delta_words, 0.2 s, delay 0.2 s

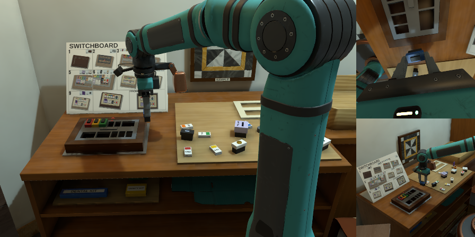R -109 423 895, 1 100 0, -11 0 99, 44. Camera 1318, 0 46 89, 100 1 0

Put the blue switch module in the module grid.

R left 113 down 5 away 31 cw 4 tipleft 1 close 10
